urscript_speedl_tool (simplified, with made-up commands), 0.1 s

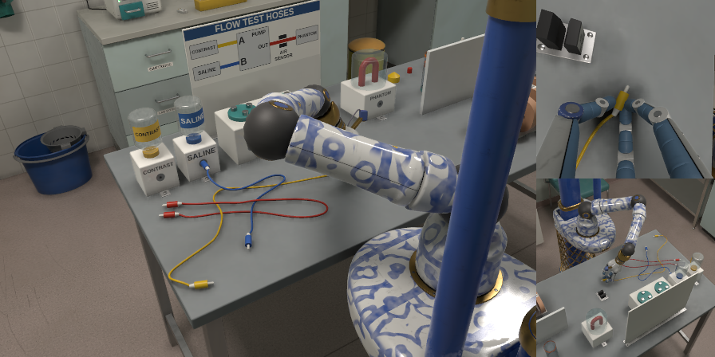R 195 706 1027, 50 86 9, 17 1 -98, 8, tips 0 -24 146, 8 1 148, -3 2 146. Base. Camera 720, -4 57 82, 100 6 0

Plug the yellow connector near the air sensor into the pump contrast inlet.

speedl(in_tool([0.000, 0.000, 0.000, 0.00, 0.00, 0.00]), a=5)
rq_move(190)
set_thumb([0.000, 0.032, -0.027])
set_index([-0.027, -0.023, -0.065])
set_middle([0.034, -0.018, -0.064])
set_base([0.000, 0.000, 0.00])
